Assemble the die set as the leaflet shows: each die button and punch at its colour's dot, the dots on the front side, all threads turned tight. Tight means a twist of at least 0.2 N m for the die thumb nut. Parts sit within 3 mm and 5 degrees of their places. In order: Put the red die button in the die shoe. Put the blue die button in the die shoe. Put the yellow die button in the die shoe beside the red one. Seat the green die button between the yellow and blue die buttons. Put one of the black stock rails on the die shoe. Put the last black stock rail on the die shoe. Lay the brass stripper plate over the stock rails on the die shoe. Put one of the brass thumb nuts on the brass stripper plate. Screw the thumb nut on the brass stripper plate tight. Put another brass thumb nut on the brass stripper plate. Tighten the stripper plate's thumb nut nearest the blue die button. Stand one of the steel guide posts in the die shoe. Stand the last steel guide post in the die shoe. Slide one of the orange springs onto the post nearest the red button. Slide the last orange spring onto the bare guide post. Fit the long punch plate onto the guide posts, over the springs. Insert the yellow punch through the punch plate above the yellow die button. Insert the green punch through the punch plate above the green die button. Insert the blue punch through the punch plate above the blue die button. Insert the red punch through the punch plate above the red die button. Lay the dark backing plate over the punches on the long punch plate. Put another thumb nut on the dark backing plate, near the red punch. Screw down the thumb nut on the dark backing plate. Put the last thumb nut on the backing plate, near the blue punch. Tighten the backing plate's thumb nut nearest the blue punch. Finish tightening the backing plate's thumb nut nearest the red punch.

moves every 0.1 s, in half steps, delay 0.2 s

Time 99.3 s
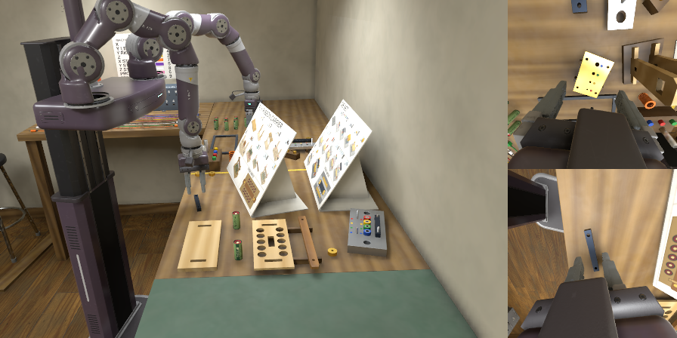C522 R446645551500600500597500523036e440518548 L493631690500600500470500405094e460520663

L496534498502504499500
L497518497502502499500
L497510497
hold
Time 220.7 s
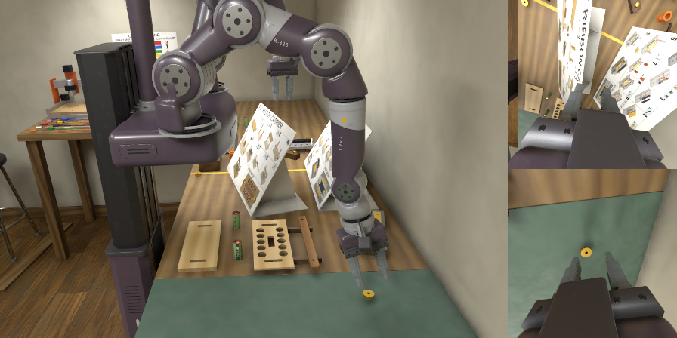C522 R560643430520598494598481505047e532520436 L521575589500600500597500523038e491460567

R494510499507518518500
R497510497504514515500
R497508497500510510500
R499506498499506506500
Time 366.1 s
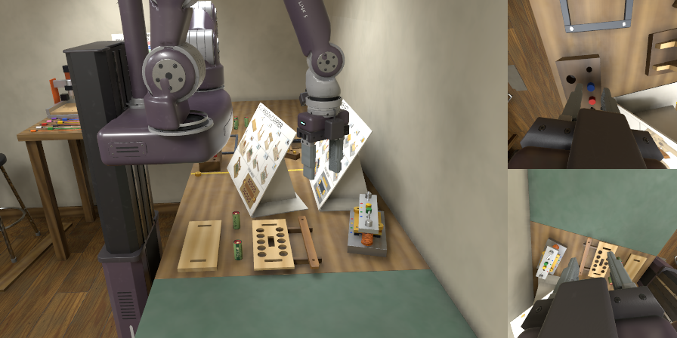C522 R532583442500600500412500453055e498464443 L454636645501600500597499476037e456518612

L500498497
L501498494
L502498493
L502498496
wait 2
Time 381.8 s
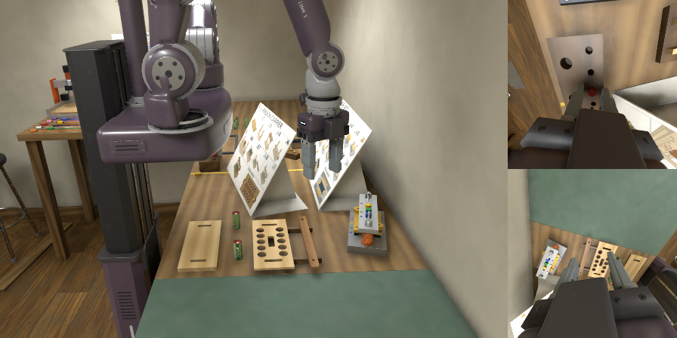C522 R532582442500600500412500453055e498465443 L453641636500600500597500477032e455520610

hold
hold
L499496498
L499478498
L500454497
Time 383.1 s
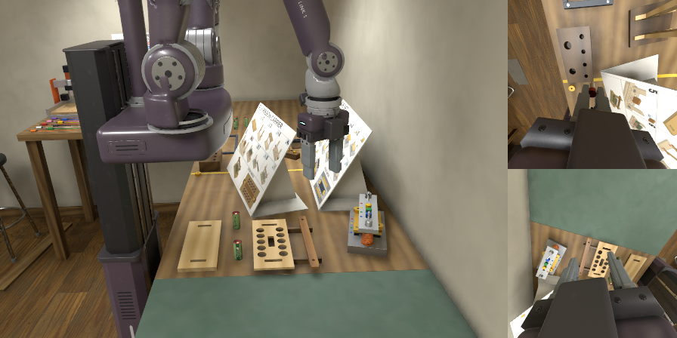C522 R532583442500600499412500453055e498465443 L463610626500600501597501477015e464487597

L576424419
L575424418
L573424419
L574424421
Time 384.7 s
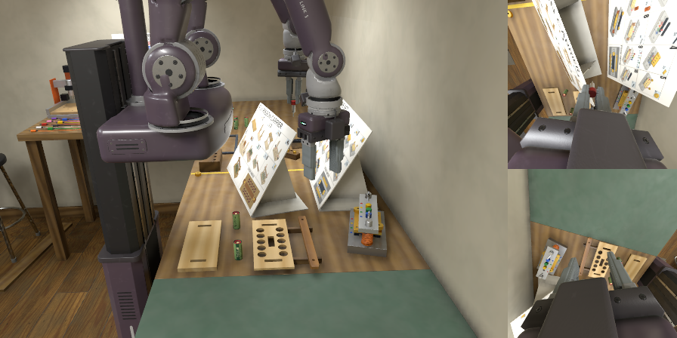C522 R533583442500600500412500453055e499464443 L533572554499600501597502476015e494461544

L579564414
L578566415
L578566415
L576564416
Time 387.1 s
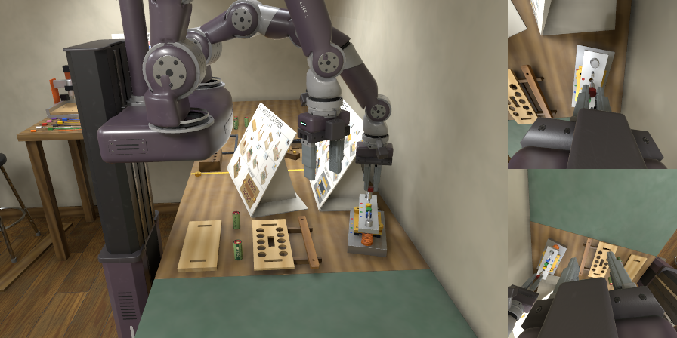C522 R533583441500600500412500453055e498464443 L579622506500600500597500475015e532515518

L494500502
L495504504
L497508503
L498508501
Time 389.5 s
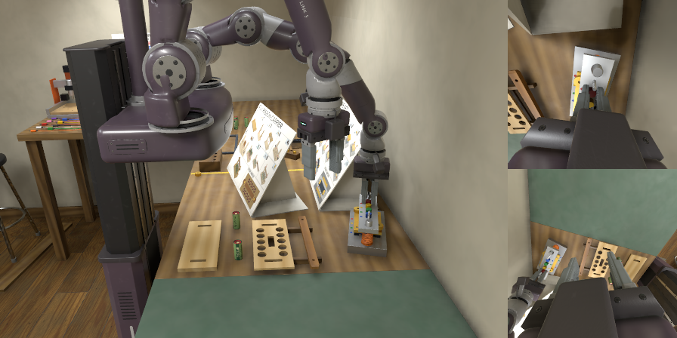C522 R533583441500600500412500453055e498464443 L578633506500600499597500475015e533524519

hold
hold
hold
L497498503500500500510
L497498503500500500506
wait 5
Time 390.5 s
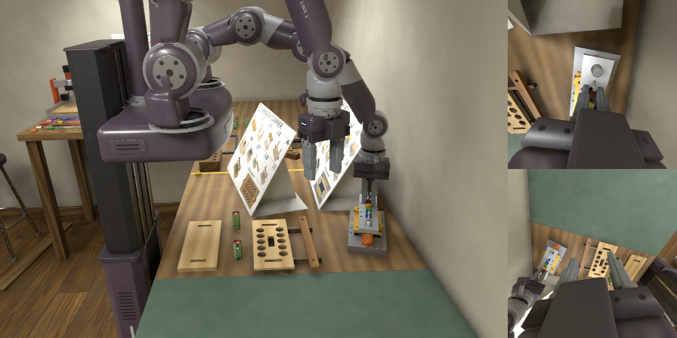C522 R533583441500600500412500453055e498464443 L578633506500600499597500475018e533524519

hold
L497486500
L497466500
L494438505
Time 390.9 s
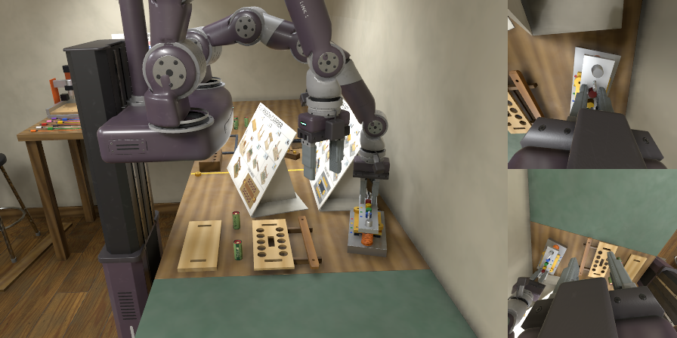C522 R533583441500600500412500453055e498464443 L578632507500600499597500475021e533523519

L487410513
L473394527
L457392546
L446398560
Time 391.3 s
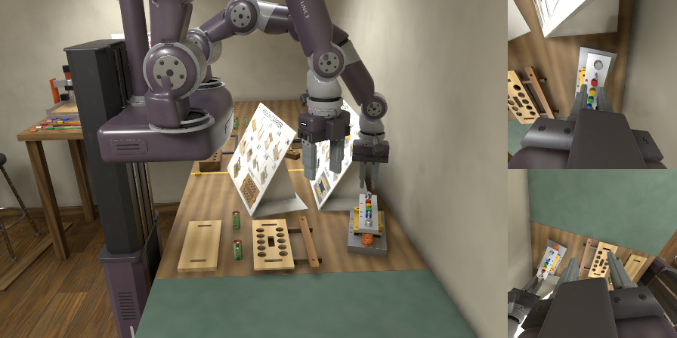C522 R533583441500600500412500453055e498464443 L575615509501600499597499475021e530506521

L443406565
L445428569
L448458572
L447492583
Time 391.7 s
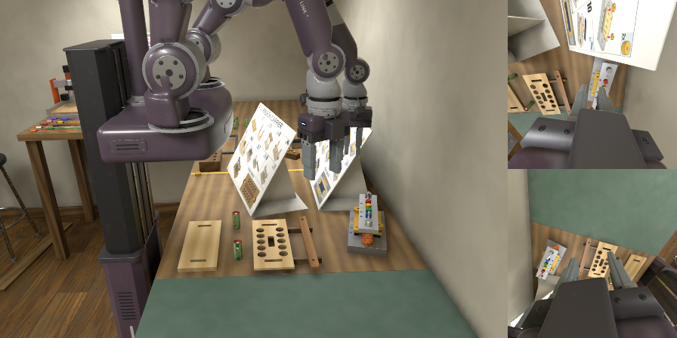C522 R532583441500600500412500453055e499464443 L564596522501600499597498475021e521485529

L444522595
L446540607
L448546613
L455548615
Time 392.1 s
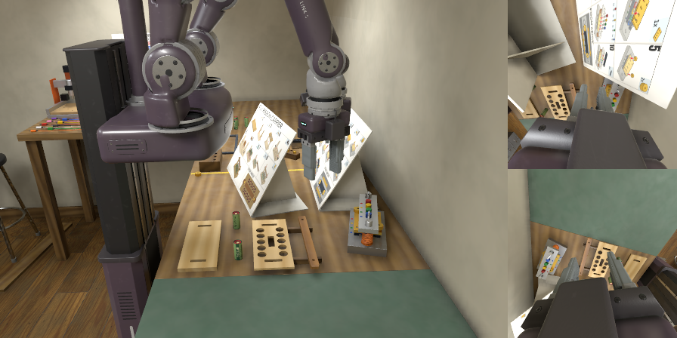C522 R533583441500600500412500453055e499464443 L553599542501600499597499475021e518482541

L463548616
L470548618
L477548617
L485544611
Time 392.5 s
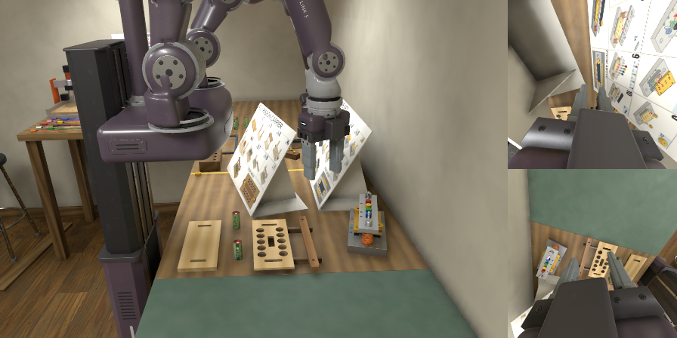C522 R533583442500600500412500453055e498464443 L546609566500600498597499475021e518489558

L490538599
L495530576504500499500
L498522554
L498512533
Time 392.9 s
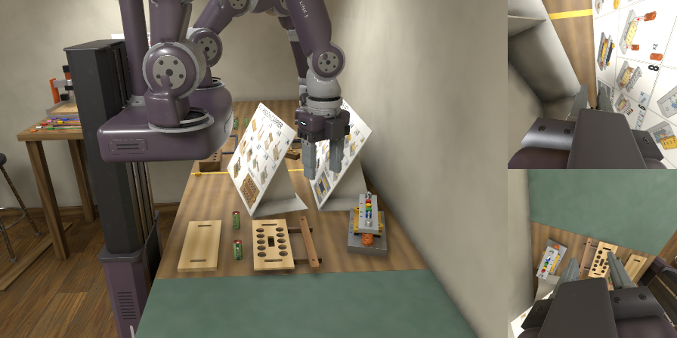C522 R533583442500600500412500453055e498464443 L544618587500600499597500475021e518498572

hold
hold
hold
hold
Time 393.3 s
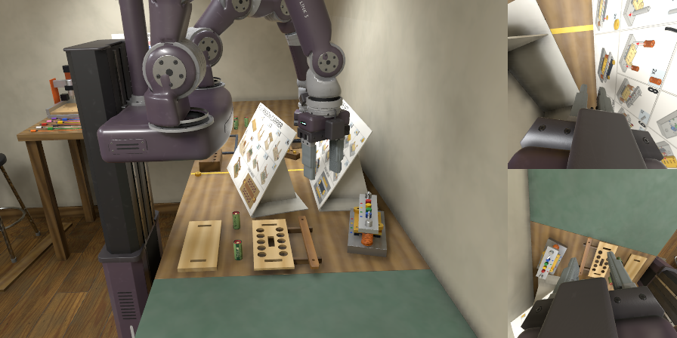C522 R533583442500600500412500453055e498464443 L544620591500600500597500475021e517501574

hold
L499498498
L499498496
hold
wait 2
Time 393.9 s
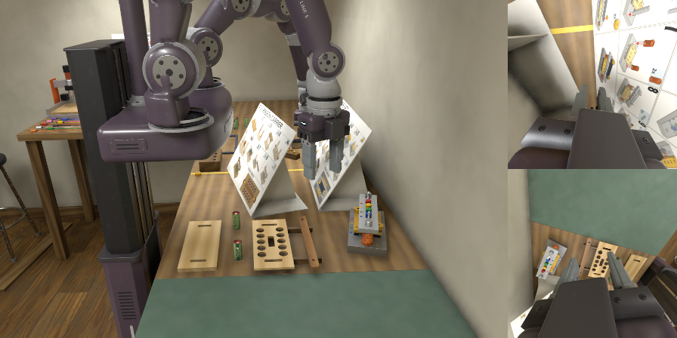C522 R533583442500600500412500453055e499464443 L544620591500600500597500475021e517501574

B500501500
B500505500
B499511500
B498518500
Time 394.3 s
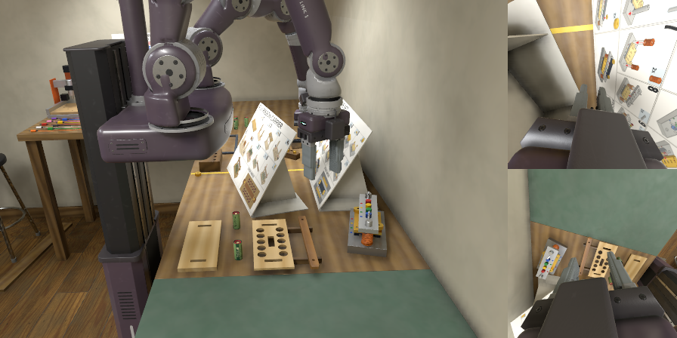C522 R533583442500600500412500453055e499464444 L544619591500600500597500475021e517501575

B498524500
B498530500
B497535500
B496540501
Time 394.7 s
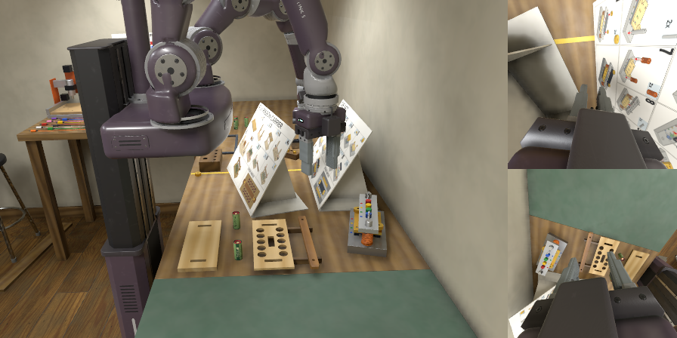C522 R532583452500600500412500453055e498464453 L543619601500600500597500475021e516501585

B496545501
B496550500
B496554500
L498500504 B495558501
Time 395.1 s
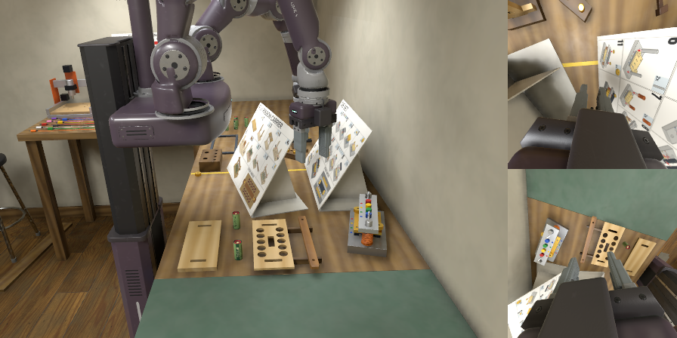C522 R530583468500600500412500453055e496464467 L541619617500600500597500475021e515501598

B495561501
B494564500
B494567500
B494569501
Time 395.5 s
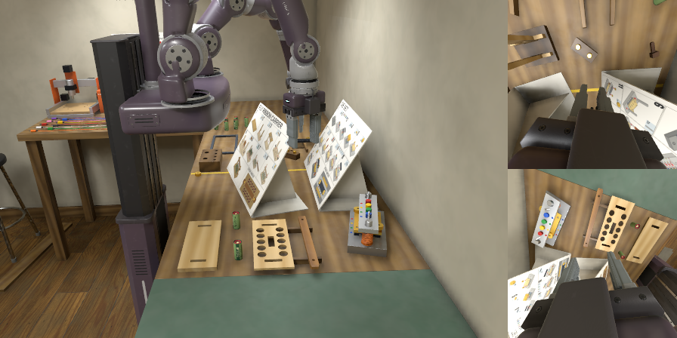C522 R528583494500600500412500453055e494464491 L539620643500600500597500475021e513501623

B494570501
B494571500
B494572500
B494571501
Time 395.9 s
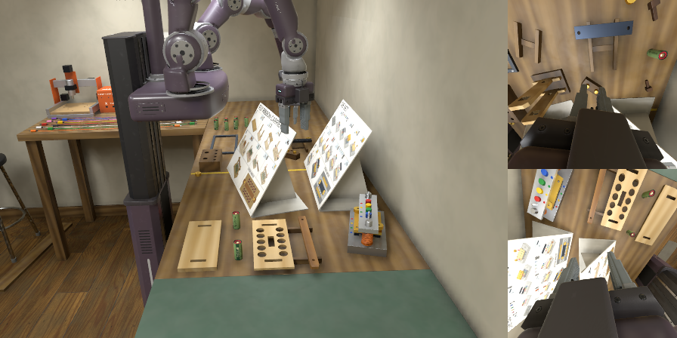C522 R524583527500600500412500453055e490464528 L535620677500600500597500476021e509501660

B494570501
B495568500
B495567500
B494565501
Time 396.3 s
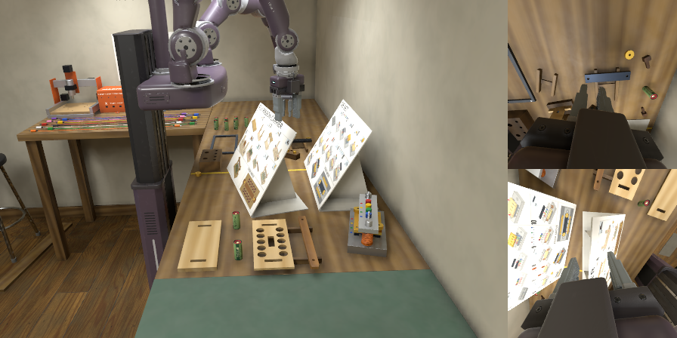C522 R522583558500600500412500453055e488464559 L532620707500600500597500476021e506501690

B494562501
B495558500
B496554500
B496551501
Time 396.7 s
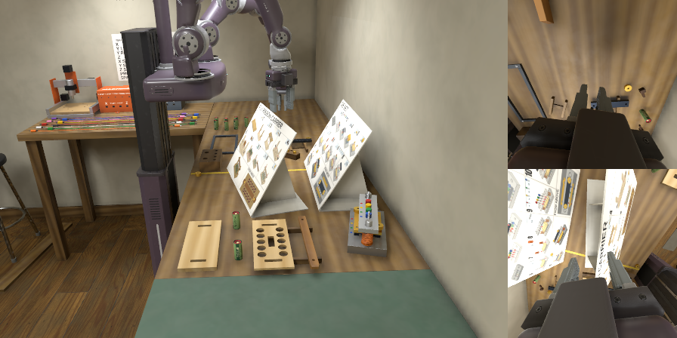C522 R519582585500600499412500453055e485464585 L529620734500600500597500476021e503501717

B496547501
B497542500
B497537500
B497531500
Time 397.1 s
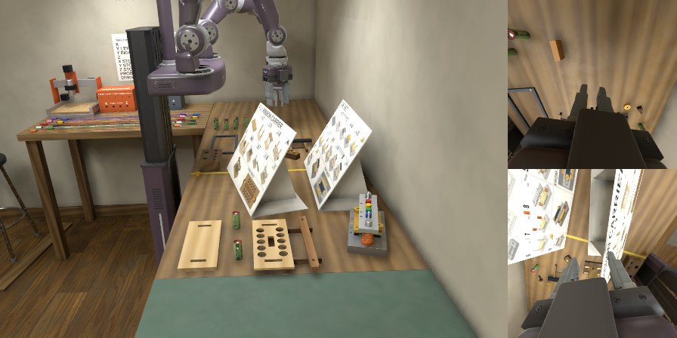C522 R517583605500600500412500452055e483464606 L527620755500600500597500476021e501501737

B498525500
B499519500
B499513500
B499507500
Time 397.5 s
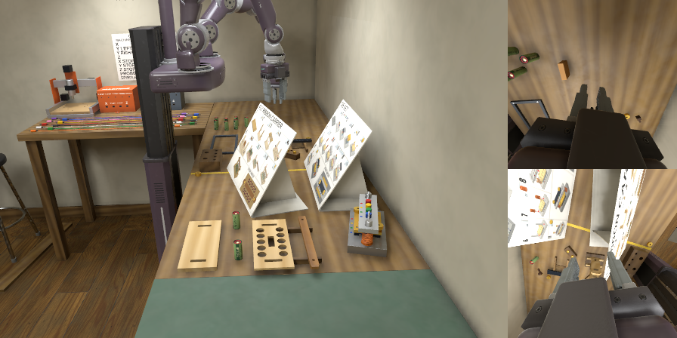C522 R516582617500600499412500452055e482464617 L526620766500600500597500476021e500501749

hold
hold
hold
hold
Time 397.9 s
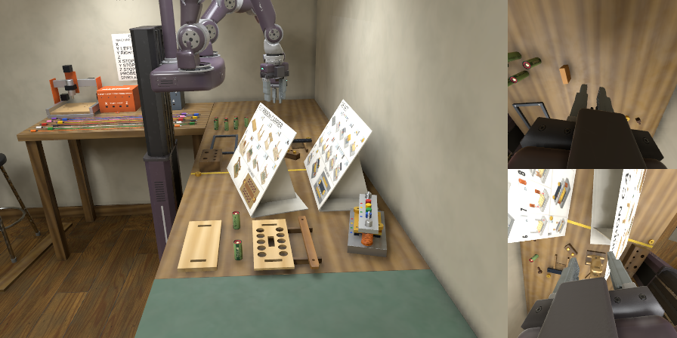C522 R516583618500600500412500452055e482464619 L526620767500600500597500476021e499501750

hold
R505498519500492500500
R513498541500482500497
R522498567500472500500
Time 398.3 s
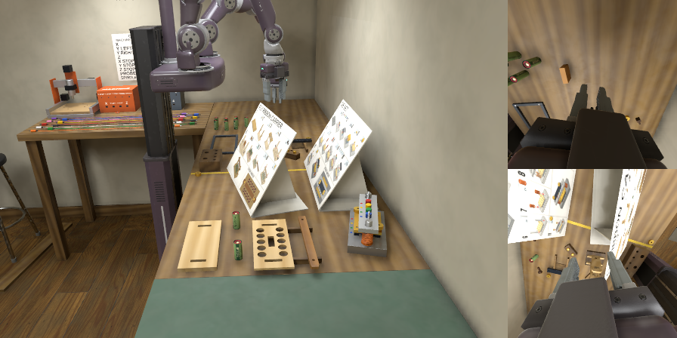C522 R516583620500600500413500451055e482464620 L526620767500600500597500476021e499501751

R531504588502462499500
R536524597503458500500
R536546600503458500500
R534564594502460499500
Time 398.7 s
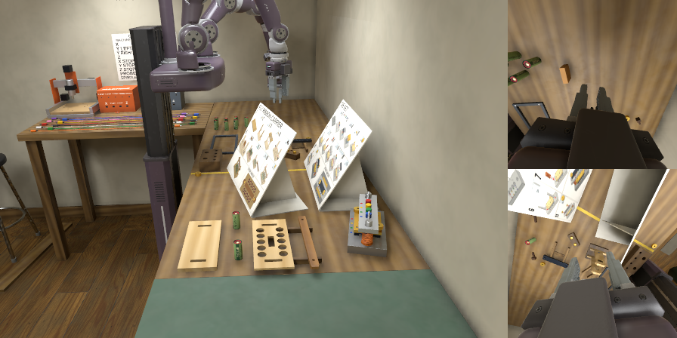C522 R523585637500600499428499430052e487468629 L526620767500600500597500476021e499501750

R532574593502462499500
R531578588503462500500
R531578588504462499500
R531578588503462497500
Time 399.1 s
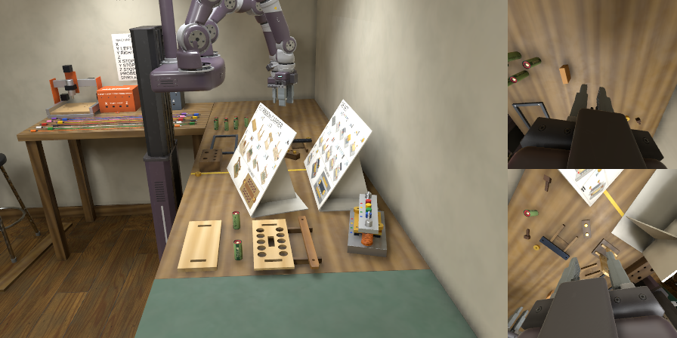C522 R531600657499600498451498413052e498483643 L526620768500600500597500476021e499501750

R531576588503462497500
R531576588503462497500
R531578588502462499500
R529580582502464499500
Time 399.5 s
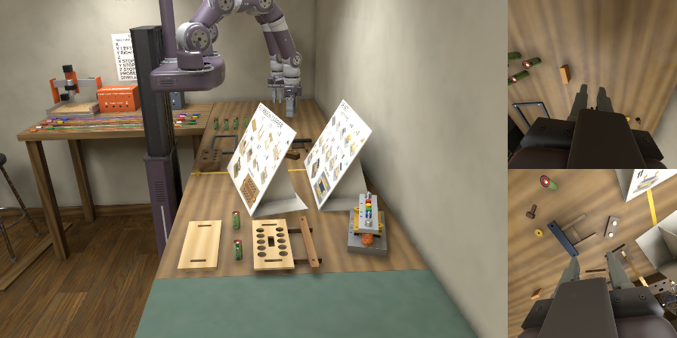C522 R537614674499600499473499404052e503496653 L526620768500600500597500476021e499501750

R526578572504468499500
R519574552504478499500
R510566531503486497500
R505548512
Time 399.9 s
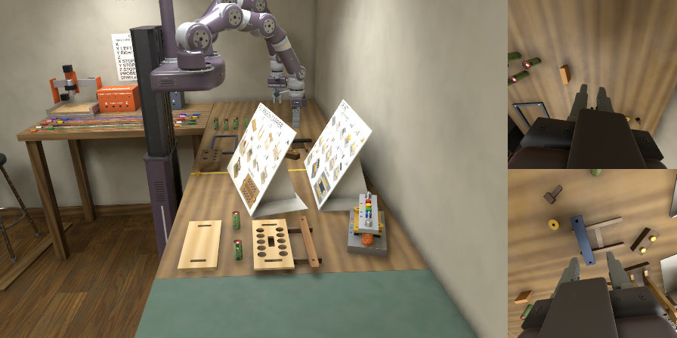C522 R543633691499600499498499400052e506524665 L526620768500600500597500476021e499500750

R501534504
R500522500
R499512498502498499500
R499504498
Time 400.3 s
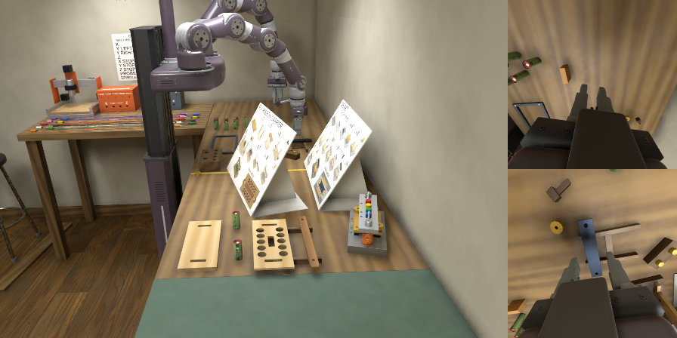C522 R544642694499600499501499400052e505534665 L526620767500600500597500476021e499500750

hold
hold
hold
hold
hold
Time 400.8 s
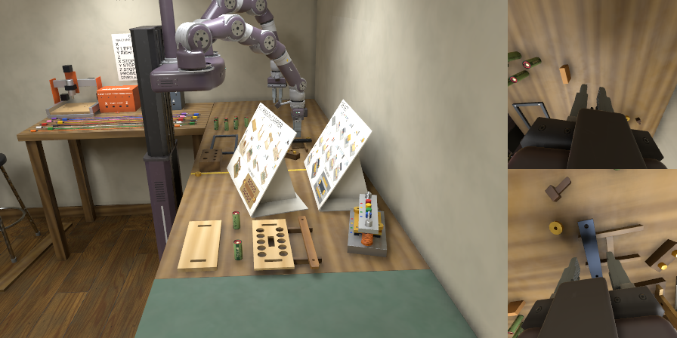C522 R544643694500600500502500400052e505535665 L526620768500600500597500476021e499501750

R499498496
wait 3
R497512497500500500492
R497526497
R497530497
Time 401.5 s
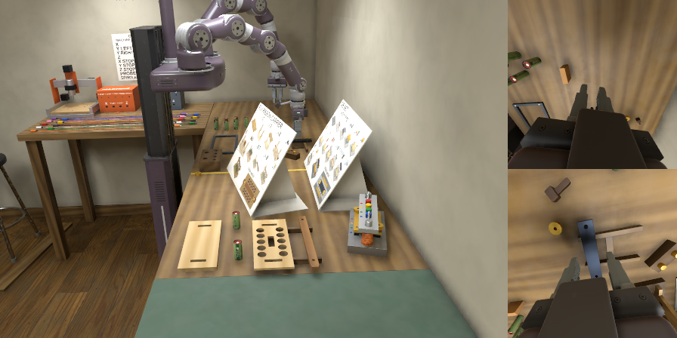C522 R544643693500600500502500400052e506534665 L526620768500600500597500476021e499501750

R497526497502500499500
R496518498
R497508500
R497504497
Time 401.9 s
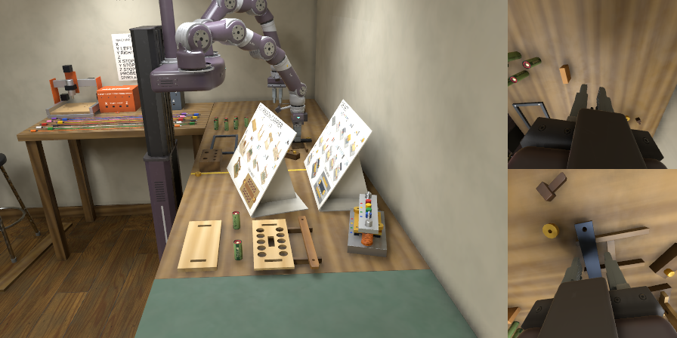C522 R544649693500600500502500400044e505542665 L526620768500600500597500476021e499501750

R497502497500500500472
hold
hold
hold
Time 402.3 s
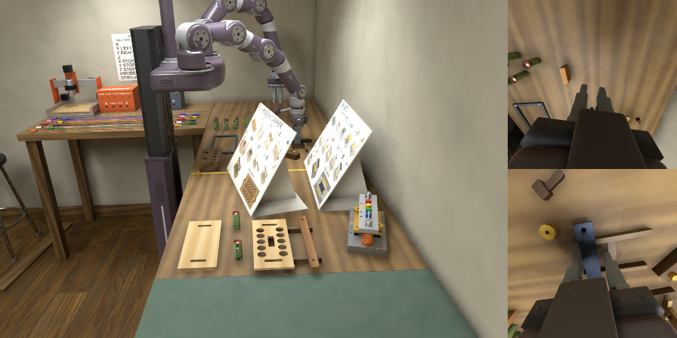C522 R544650693500600500502500400027e505543665 L526620768500600500597500476021e499501750

R499494498
R499478498
R497456497
R496426495
R494400489 L498498494500500500504
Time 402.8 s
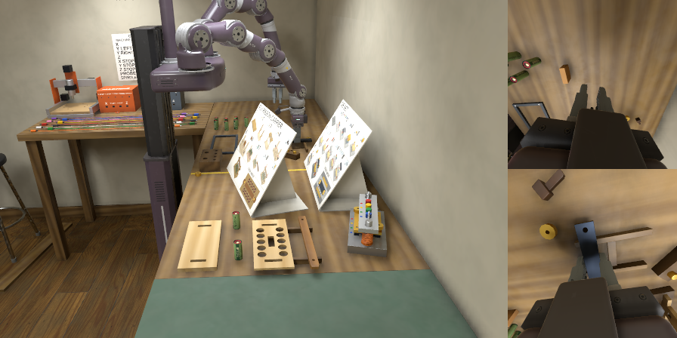C522 R544648693500600500502500400028e505538665 L526620768500600500597500476021e499501750

R488388473 L508500478500494500500
R479388453 L521502457500486500510
R472392435 L538506430502476499500
R467398426 L550512407502468499510
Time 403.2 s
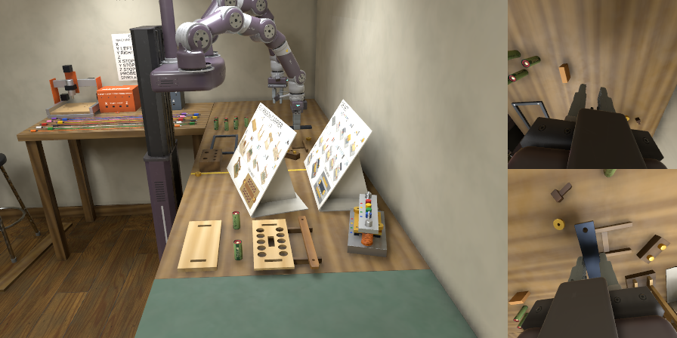C522 R543628690501600501502501400028e505513662 L528620765500600500598500479035e501501747

R466400421 L557514393500464500500
R466402421 L563514388499462498500
R466404424 L562516387499462498500
R467404426 L562516387499462498500
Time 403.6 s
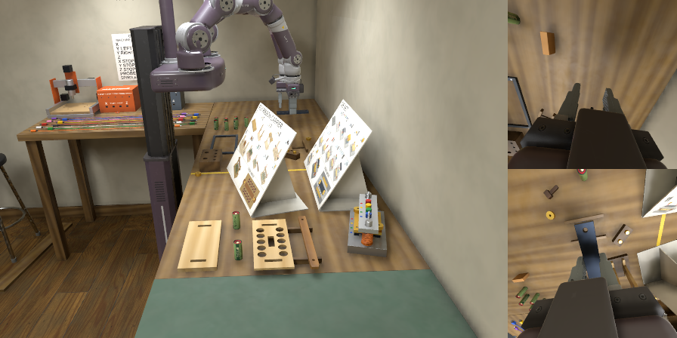C522 R536607674501600501502501400028e500490652 L539623745499600501600501503045e509505733

R471416436 L559516389499462498500
R475430445 L557518396499464498503
R481448458 L548528414499470498500
R487464472 L534540438499478498500
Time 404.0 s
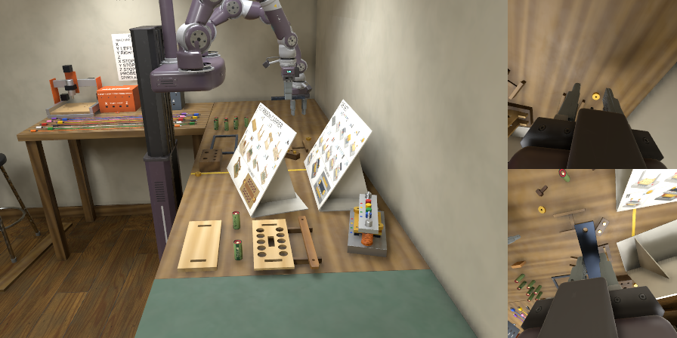C522 R530589660500600501502501400028e491474641 L553627722499600500595501531045e516513717

R491480486 L521558462499488498500
L509566482499494498500
L501556494
L497540500
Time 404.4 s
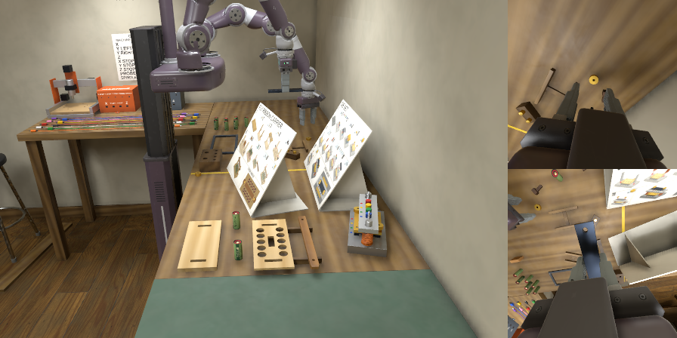C522 R528583655500600500502500400028e488470639 L559637710499600500590501544048e518527711

L497524500
L497514500500500497500
hold
hold
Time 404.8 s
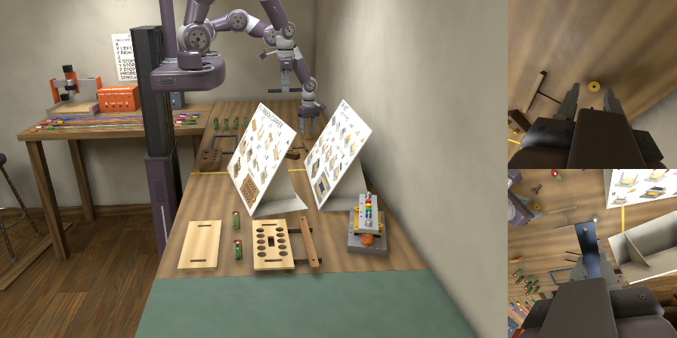C522 R528583655500600500502500400028e488470639 L560645709499600500590501544048e518533711

hold
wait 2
R497496500 L498498501
hold
hold
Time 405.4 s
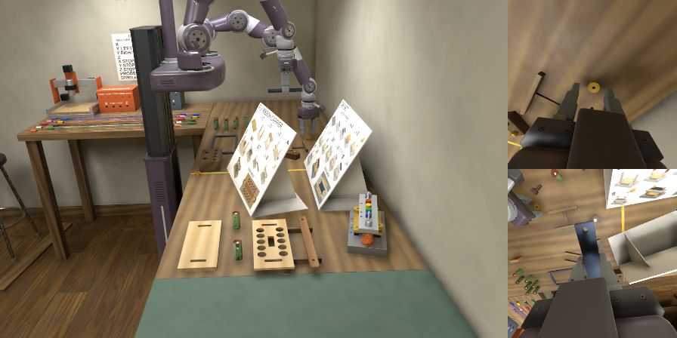C522 R528583655500600500502500400028e488470639 L560646710500600500590500544048e518533711

L497498500
hold
L497500500500500500493
L500514500
L503526500
L503526500
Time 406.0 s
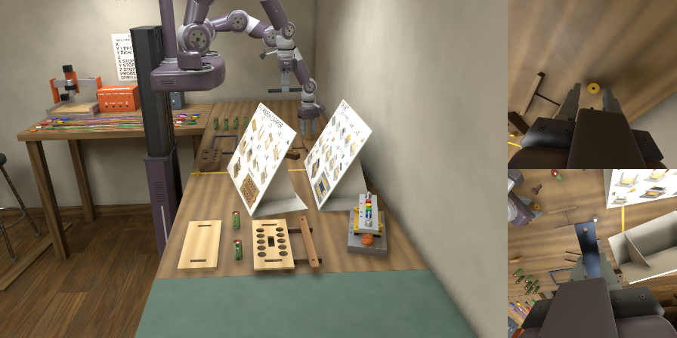C522 R528582655500600500502500400028e488470639 L560647710500600500590500544041e518535711

L500518500
L499510498
L497504500499500498472
L497500500
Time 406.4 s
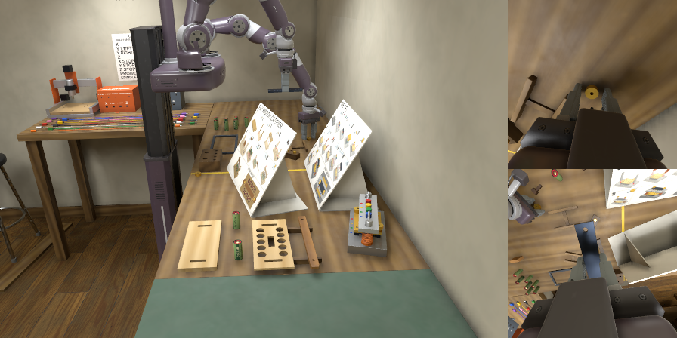C522 R528583655500600500502500400028e488470639 L561652710500600500590500544041e517540711

hold
hold
L497494500
L497478500
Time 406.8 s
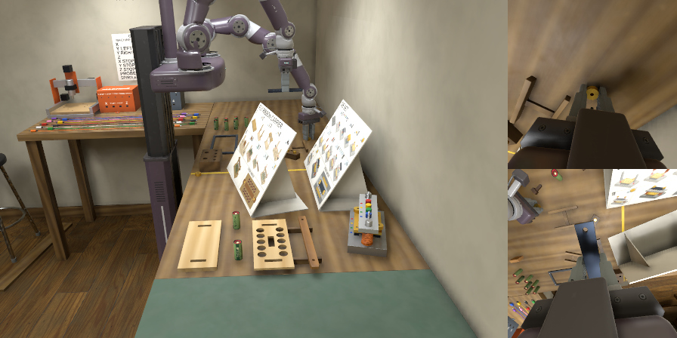C522 R528582655500600500502500400028e488470639 L561652710500600499590500544023e517541711

L497454500
L498420501
L494394505501500502500
L484388521
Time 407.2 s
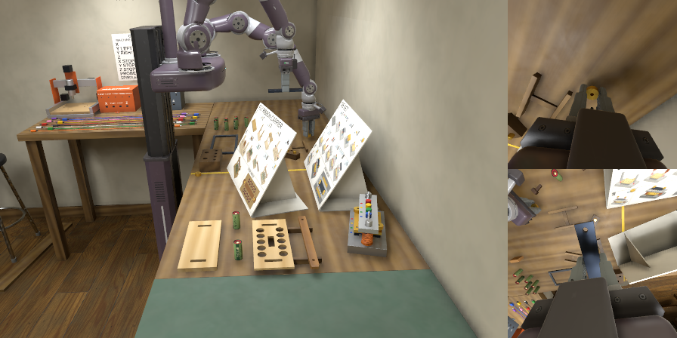C522 R528583655500600500502500400028e488470639 L561643710501600499590499544023e518530711

L472394541
L458402566
L450408580
L443412585
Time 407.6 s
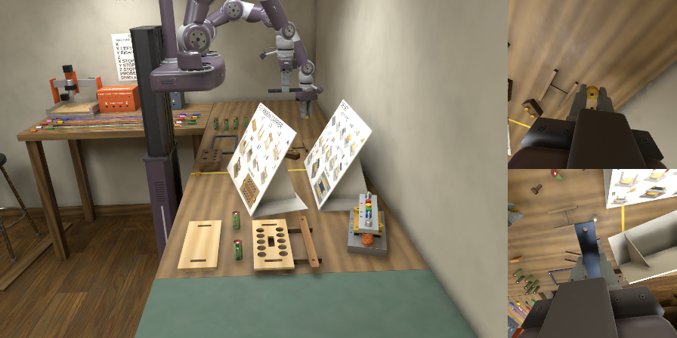C522 R528583655500600500502500400028e488470639 L555621718501600500590499544023e514507717

L443414585
L449424576
L457436564
L468452547
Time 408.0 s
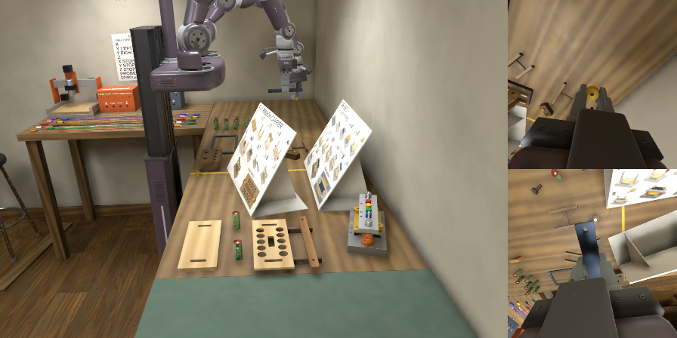C522 R528582656500600500502500400028e488470639 L545605734501600500590499544023e507493725

L479466531
R499498498 L487482516
L494492505
hold
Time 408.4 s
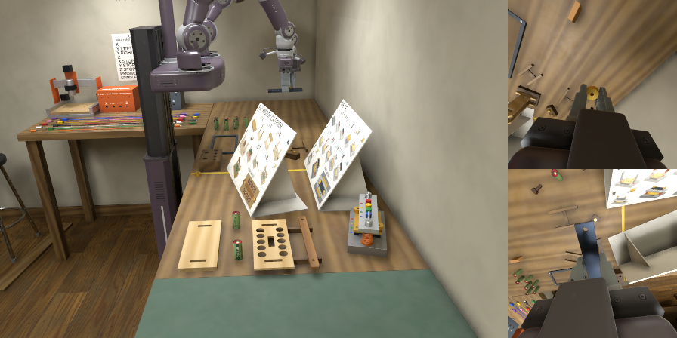C522 R528583656500600500502500400028e488470639 L539596743500600500590500544023e500484731

hold
hold
B500497500
B501491500
B501484500
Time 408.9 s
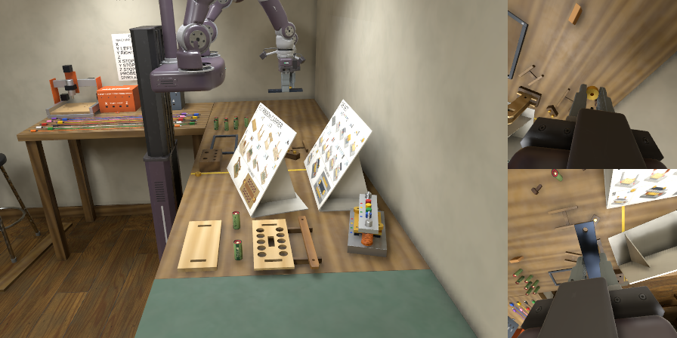C522 R528583656500600500502500400028e488470638 L539596744500600500590500544023e500483731

B502478500
B502472500
B503466499
B503460499
